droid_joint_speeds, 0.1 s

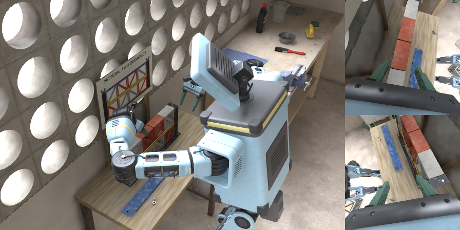R joints 76 63 -59 124 -82 71 -26, 393 -186 258, 8 56 -82, 99 -14 0, 71. L joints 99 41 -87 98 -73 63 -38, 492 97 248, 1 -55 -84, -100 -1 0, 68. Torso joints 494. Base. Camera -373 1205 1453, 41 -67 -62, -85 -53 1

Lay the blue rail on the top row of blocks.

[-0.10, -0.60, -0.29, -0.02, -0.62, -0.07, 0.44, 0.36, 0.06, 0.61, 0.14, 0.42, 0.14, 0.14, 0.02, 0.38, 0.000, 0.000, 0.000, 0.00]
